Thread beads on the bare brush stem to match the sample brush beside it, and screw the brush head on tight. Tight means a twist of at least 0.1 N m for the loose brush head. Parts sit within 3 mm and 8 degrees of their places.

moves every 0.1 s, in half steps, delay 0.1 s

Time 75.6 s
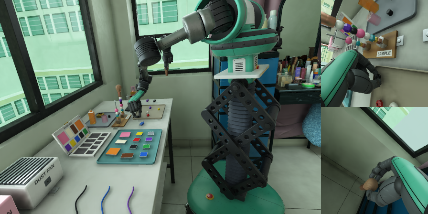C520 R507550612500600500509500600026t515525624i524566625m506566625r490543556l478542551e587484599 L460598496519594471583500556001t515464625i516441626m507456573r490460565l479461559e486510451

L502500500t501496499i501504499m500500497r500500497l500500497
Lm500500497
Lt501495498m500500497r500499498
Ll500499499
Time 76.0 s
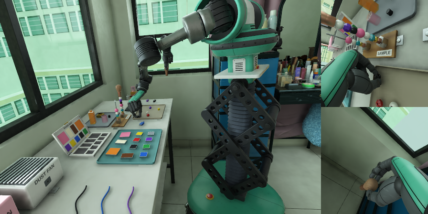C520 R507550612500600500509500600026t515525624i524566625m506566625r490543556l478542551e587484599 L461598496519594472583500556001t515465625i516440626m507456570r490460562l479461555e486510451

hold
L500488498502500502500
L500468498504498504500
L500450498507496512500
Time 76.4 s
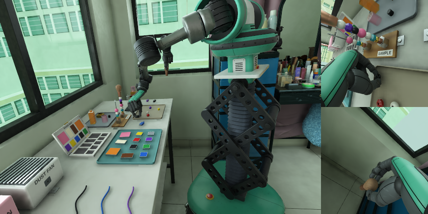C520 R507550612500600500509500600026t515525624i524566625m506566625r490543556l478542551e587484599 L460596496518594472583501556001t515464624i516440626m507456568r490459561l478460555e486510450

L502446496513492521500
L502448494517488527500
L500454492519486531500
L500458492517486531500
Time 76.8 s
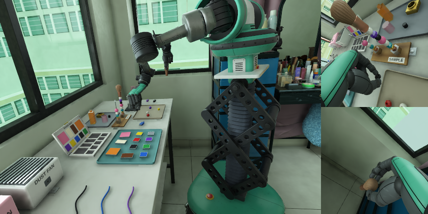C520 R507550612500600500509500600026t515525624i524566625m506566625r490543556l478542551e587484599 L460586495505598482578507562001t515464624i516440626m507456568r490459561l478460555e484506443

L500462492517488531500t501494499i501506498r500499499
L498464492519488531500t501495499i500505498e495478480
L498466492519486531500e493468488
L498466492519486531500i500504499e494470494
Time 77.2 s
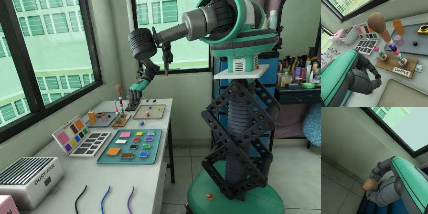C520 R507550612500600500509500600026t515525624i524566625m506566625r490543556l478542551e587484599 L459578494484599495570515570001t515465624i516441625m507456568r490459560l478460555e483502437

L498468492517486531500e496476496
L496468492517488531500e496476498
L496470492519488531500e496476500
L494472490519486531500e496476502
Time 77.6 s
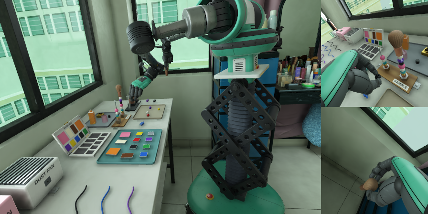C520 R507550612500600500509500600026t515525624i524566625m506566625r490543556l478542551e587484599 L458571493463593504559520578001t515465624i516440626m507456568r490458560l478460555e482497436

L492474490519486531500e496478506
L492474490517488531500e497482512
L490474490517488531500e498486506
L486476489519486531500e500496504
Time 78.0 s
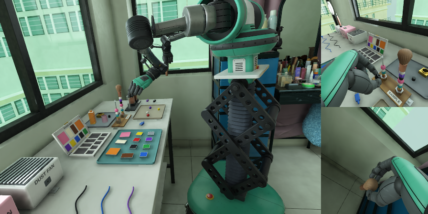C520 R507550612500600500509500600026t515525624i524566625m506566625r490543556l478542551e587484599 L455566491443581511547521586001t515465624i516440626m507456568r490458560l478460555e481492437

L485480487519486531500e500500502
L483482485519486531500e500496508
L479484483519488531500e500494508
L475488483519488531500e500502504
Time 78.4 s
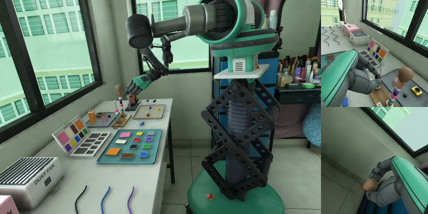C520 R507550612500600500509500600026t515525624i524566625m506566625r490543556l478542551e587484599 L451561488425565514534518592001t515465624i516440626m507456568r490458560l478460555e481491438

L473492481519486531500
L469500476517486531500
L463504476517488531500e500506510
L463512476515490527500e499504516
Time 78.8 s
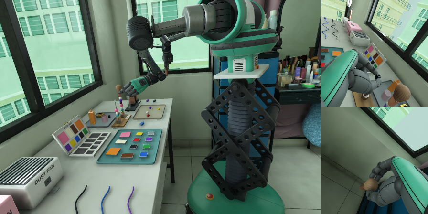C520 R507550612500600500509500600026t515525624i524566625m506566625r490543556l478542551e587484599 L445559484412545514521512597001t515465624i516440626m507456568r490458560l478460555e481493438

L465522478511492519500
L477524485
L488514491
L498502496500500500500
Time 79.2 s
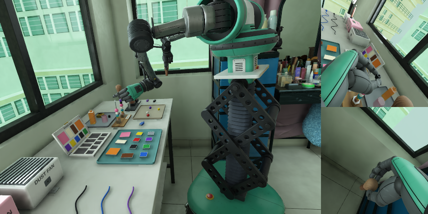C520 R507550612500600500509500600026t515525624i524566625m506566625r490543556l478542551e587484599 L438563481407534512516508598001t515465624i516440626m507456568r490458560l478460555e481495441

hold
hold
L500502500
L500506500
L500510500
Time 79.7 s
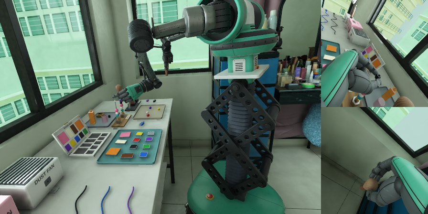C520 R507550612500600500509500600026t515525624i524566625m506566625r490543556l478542551e587484599 L438563480407534512516508598001t515465624i516440626m507456568r490458560l478460555e481495440

L502512498
L500510498
L500510500
L500510500
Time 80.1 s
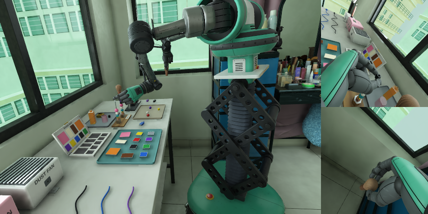C520 R507550612500600500509500600026t515525624i524566625m506566625r490543556l478542551e587484599 L438565480407534512516508598001t515465624i516440626m507456568r490458560l478460555e482496441

L502510500
L500510500
L500510500
L500510500
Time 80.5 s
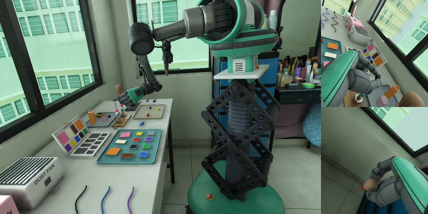C520 R507550612500600500509500600026t515525624i524566625m506566625r490543556l478542551e587484599 L438567480407534512516508598001t515465624i516440626m507456568r490458560l478460555e482498442

L502510500
Lt500495499
L500504498
hold
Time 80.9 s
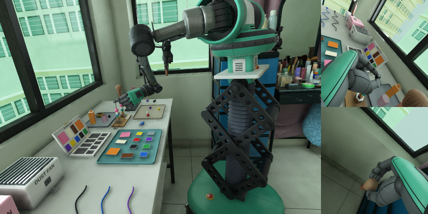C520 R507550612500600500509500600026t515525624i524566625m506566625r490543556l478542551e587484599 L438569480407534512516508598001t515464624i516440626m507456568r490458560l478460555e482499443

L500500500
hold
hold
L500514500
L500528500t500496499i501504499
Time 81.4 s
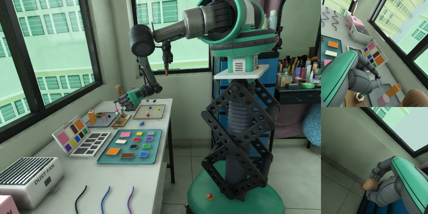C520 R507550612500600500509500600026t515525624i524566625m506566625r490543556l478542551e587484599 L438570480407534512516508598001t515464625i516440626m507456568r490458560l478460555e482499443

L500534500t500499500i500501500
L500528500t500501500i500499500
L502518498t500501500
Lt500502500i499498500
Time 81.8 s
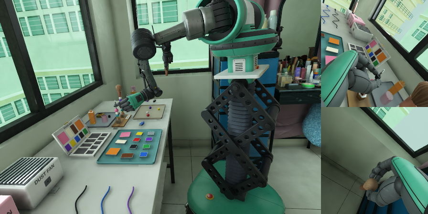C520 R507550612500600500509500600026t515525624i524566625m506566625r490543556l478542551e587484599 L438576480407534512515508598002t515465625i516439626m507456568r490458560l478460555e483503445

L500500500t500503500i499497500
Lt500506500i499494500m500500501r500500501l500500501
Li500496500m500500502r500501503l500501502
Lm500501504r500502503l501502503
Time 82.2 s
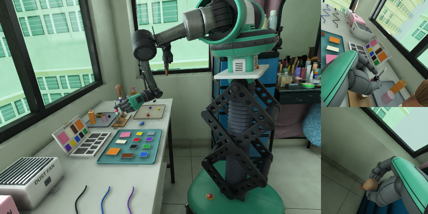C520 R507550612500600500509500600026t515525624i524566625m506566625r490543556l478542551e587484599 L438577480407534512516508598007t515469625i515436626m507456568r490458560l478460555e483504445

Lr500501503l501501503
L510494500500502498500m500500502r500500502
L526486501500504494500m499500502r500500502
L536482510498510490500r500500502l500500501
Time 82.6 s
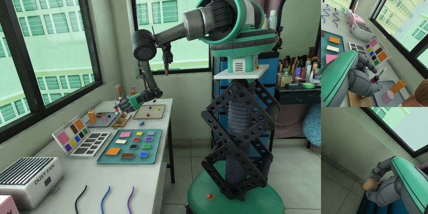C520 R507550612500600500509500600026t515525624i524566625m506566625r490543556l478542551e587484599 L439576480407534512516508598012t515472625i515434626m507457572r490460564l479461558e483503445

L535488520497514482500m500500502l500500501
L531496530495518478500i500500499
L528502533493520476500m500499501
L526506535493522476500
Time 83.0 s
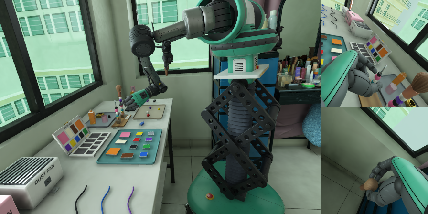C520 R507550612500600500509500600026t515525624i524566625m506566625r490543556l478542551e587484599 L446574484413545520526507596012t515472625i515434626m506457574r490460566l479461559e482499443

L526506537493520476500
L526506537491520478500
L526506537491520478500
L521504529493516484500
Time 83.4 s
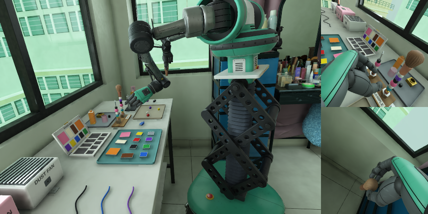C520 R507550612500600500509500600026t515525624i524566625m506566625r490543556l478542551e587484599 L452576492425560529541507591012t515472625i515434625m506456575r490460566l479461559e482496443

L511502517496508492500
hold
hold
hold
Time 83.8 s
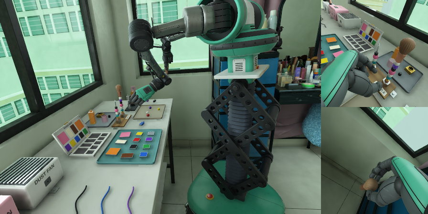C520 R507550612500600500509500600026t515525624i524566625m506566625r490543556l478542551e587484599 L455577496432566532548506588012t515472625i515434625m506456575r490460566l479461559e481494444

Lt500501500i500498501
Lt500510502i500488503m500499509
Lt500524501i503475502m498486534
Lt501531500i504472500m499464547
Lt501530497i507474497m500445538
Li506484497
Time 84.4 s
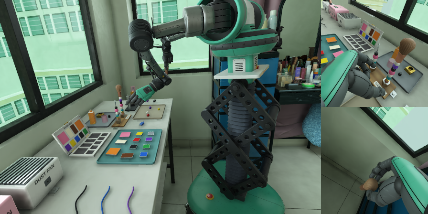C520 R507550612500600500509500600026t515525624i524566625m506566625r490543556l478542551e587484599 L455577496432566532548506588051t515493627i518410628m504444608r490460566l479461559e481494444

Lm502471503
Lm501487500
Ri499496499m500494497
Lt500501500
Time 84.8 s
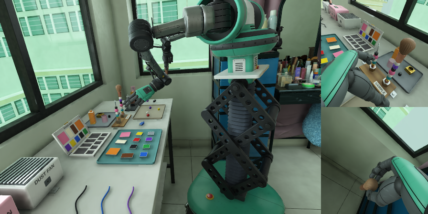C520 R507550612500600500509500600026t515525624i524566625m506566625r490543556l478542551e587484599 L455577496432566532548506588096t515511623i524395624m506396626r490460566l479461559e481494444

hold
hold
L511504517494508490500t500495501i500508501m500505499
L523508531489518481500t500489501i500514501m500511499
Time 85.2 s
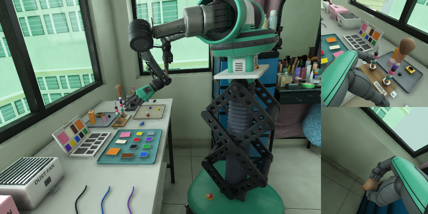C520 R507550612500600500509500600026t515525624i523566625m506566624r490543556l478542551e587484599 L455577496432566532548506588096t515512623i524395624m506394626r490460566l479461559e481494444

L528512541487522477500t500486501i500514500m500511499
L528512543485522477500t500488501i500511500m500512500
L528512545483522477500i500511500m500513501
L528512545483524477500i500513500m500513500
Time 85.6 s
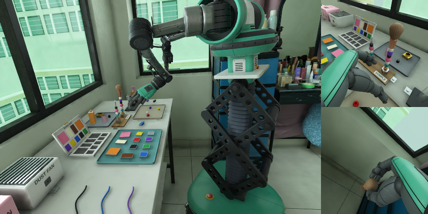C520 R507550612500600500509500600026t515525624i523566625m506566624r490543556l478542551e587484599 L460580503447578534560506580075t515499626i524411625m506406625r490460566l479461559e481493447

L528512543483524477500t500499498i500512500m500512500
L530512543481522479500t500493499i500512500m500512500
L530514545479522481500t500490499i500512500m500512500
L530514547479522481500t500489500i500505500m500512500
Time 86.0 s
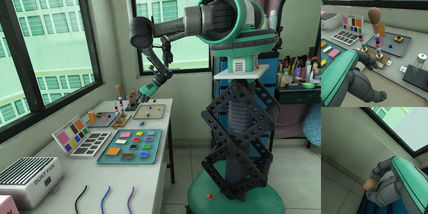C520 R507550612500600500509500600026t515525624i523566625m506566624r490543556l478542551e587484599 L467583512465589530573505568055t515494625i524426625m506422625r490460566l479461559e482492453

L530514547479524481500t500488500i500505500m500505500
L530514545479524483500t500489500m500504500e512496545
L528514545479522485500t500489500
L528516543479522485500t500498499i500502499m500503499
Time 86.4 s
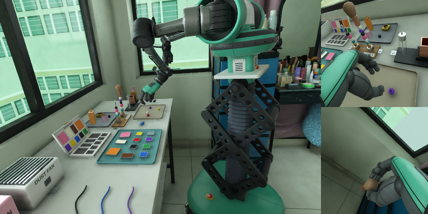C520 R507550612500600500509500600026t515525624i523566625m506566624r490543556l478542551e587484599 L474587523483597519585504553029t515478624i524434626m506433625r490460566l479461559e485491464

L524526537479520487500t500496499i500504499m500504499r500500497l500499498
L517532527482516491500t499497500i500499500m500501500r499500500l500500501
L509524514490508496500t500497500i500501500l501500500
Lt500494500i500501500m500501500r500499499l501500499
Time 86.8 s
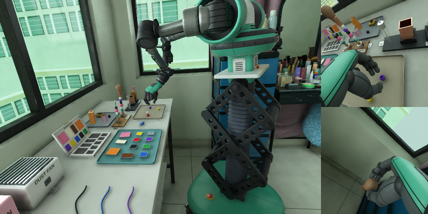C520 R507550612500600500509500600026t515525624i523566625m506566624r490543556l478542551e587484599 L479592529492599508591504542022t515474624i524437625m506436625r490460564l478461558e487494471

Lt500501500i500499500m500499500r500500501l501500500
Lt500500501l500500501
hold
hold
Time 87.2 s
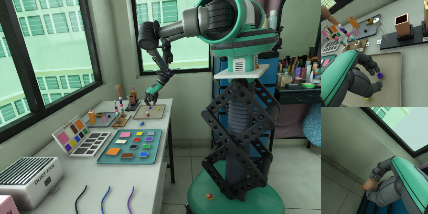C520 R507550612500600500509500600026t515525624i523566625m506566624r490543556l478542551e587484599 L479593529493600507591504541022t515472624i524435625m506435625r490460566l479461559e488495471

Rt500511498m500495499 L494508498
L488516495
L486522495
L490518498t500495499i500502500m500502500
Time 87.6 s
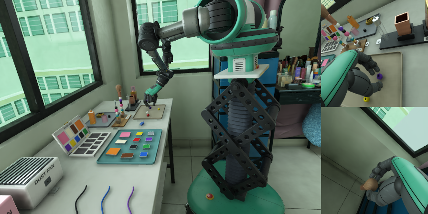C520 R507550612500600500509500600026t514525624i523566625m506566625r490543556l478542551e587484599 L478595529493600507591504541022t515472625i524435625m506435625r490460566l479461560e488496471

L496514498t500493499i500504500m500504500
L500508500
L500506500t500496500i500504500m500504500
Lt500497500i500504500m500504500
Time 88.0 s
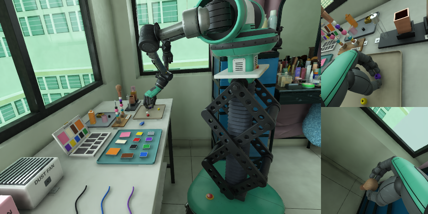C520 R507550612500600500509500600026t514525624i523566625m506566625r490543556l478542551e587484599 L477598529493600507591504541013t515466624i524438625m506438625r490460566l479461560e488498472

Lt500502500i500499500m500504500
Lm500502500
Lt500496499i499503499m500501499r500500499l500500499
Lt501490498i499506499m500503499r500500497l500500498
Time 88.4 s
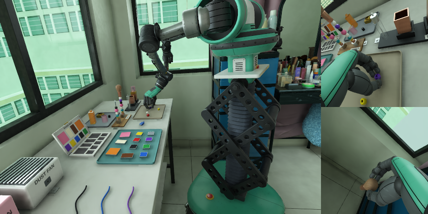C520 R507550612500600500509500600026t514525624i523566625m506566625r490543556l478542551e587484599 L477598529493600507591504541013t515467624i524438625m506441625r490460566l479461560e488498472

L500496498t501488497i499506499m500504498l501500497
L496474494t501491498m500503499r500500497
L489450485t500493498r500500497l501499497
L476430467500496500500t500494498
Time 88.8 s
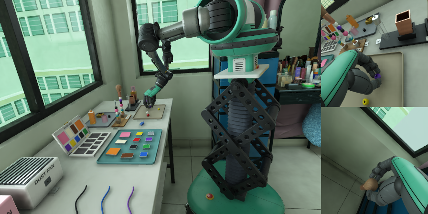C520 R507550612500600500509500600026t514525624i523566625m506566625r490543556l478542551e587484599 L476595528493600507591504541009t515465624i524439626m506442625r490460563l479461557e488497471

L463426446500494500500r500500497l500500498
L453430430500492500500i500504499m500502499r500499497l500500498
L452438420500492498500t501494498e479460405
L452444414498492498500l500499498e485474395
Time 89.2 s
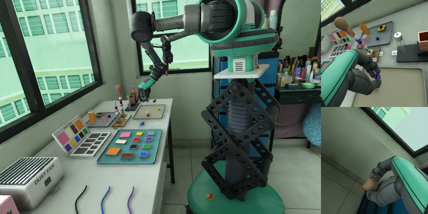C520 R507550612500600500509500600026t514525624i523566625m506566625r490543556l478542551e587484599 L468581516493599507589504545009t515465624i524440626m506442625r490460559l478460554e483486459

L454446412498492500500t501495499r500498499e493478396
L454448412500492500500e503476400
L452452410500492500500r500499500l501500500e509488392
Rt502511498 L442454415500492500500e517496399
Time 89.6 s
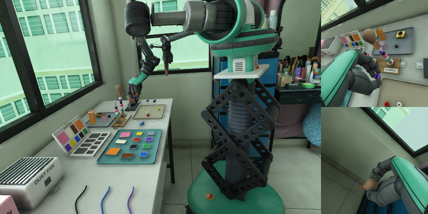C520 R507550612500600500509500600026t514525624i523566625m506566625r490543556l478542551e587484599 L459570499493600507587503549010t515465624i524440626m507442625r490458558l478459552e481481437

L432462423498492500500
L419460440498492502500
L422480450498492500500
L434492467
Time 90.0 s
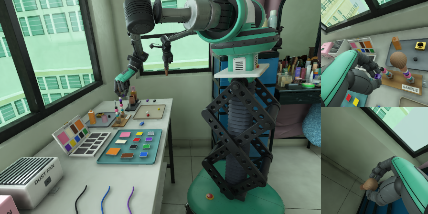C520 R507550612500600500509500600026t515525624i523566625m506566625r490543556l478542551e587483598 L444562484493600505584503554010t515465624i524440626m507442625r490458558l479459553e484479420

L453508478500496500500
L479512489
hold
hold
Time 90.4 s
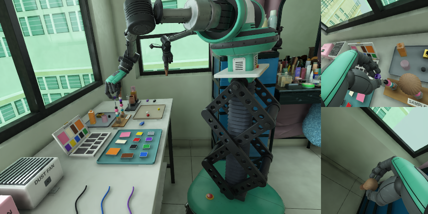C520 R507550612500600500509500600026t515525624i523566625m506566625r490543556l478542551e587483599 L436563480493600505583503556010t515465624i524440626m507442625r490458558l479459553e485480418

hold
hold
Lm500501500l500500501
L500502500
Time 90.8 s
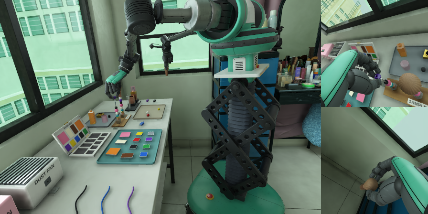C520 R507550612500600500509500600026t515525624i523566625m506566625r490543556l478542551e587483598 L436563480493600505583503556010t515465624i524440626m507442625r490458558l479459553e485480418

L500504498
L502506498
Rt500511498i500495499 L502506498
L502508500
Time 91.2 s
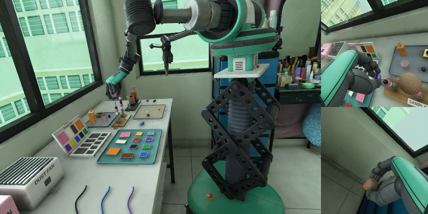C520 R507550612500600500509500600026t515525624i524566625m506566625r490543556l478542551e587483599 L436564480492600505583503556010t515465624i524440626m507441625r490458558l478459553e485480418

L500510500
L500512500
L500512498
L500512498
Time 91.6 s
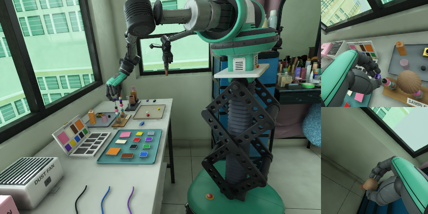C520 R507550612500600500509500600026t515525625i524566625m507566625r490543556l478542551e587483599 L436566480493600505583503556010t515465624i524440626m507441625r490458558l478459553e485481418

L500510500
L500510500
L502510500
L502508500
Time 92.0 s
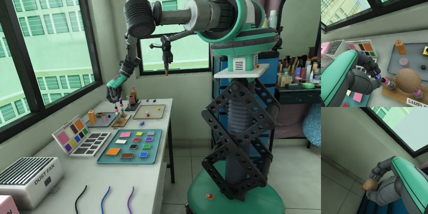C520 R507550612500600500509500600026t515525625i524566625m507566625r490543556l478542551e587483599 L436568480492600505583503556010t515465624i524440626m507441625r490458558l478459553e485482419

hold
hold
hold
L500506500
L500514500t501496499i499503499
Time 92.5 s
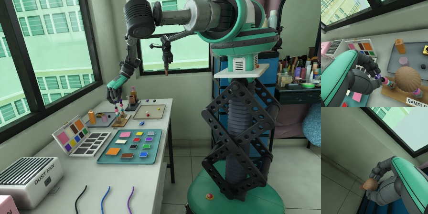C520 R507550612500600500509500600026t515525625i524566625m507566625r490543556l478542551e587483599 L437569480493600505583503556010t515465624i524440626m507441625r490458558l478459553e484482419

L500520500t500499500i500501500m500501500
L500516500t500501500i500499500m500499500
L500510500t500501500i500499500m500498500
Lt500502500i500498500m500497500
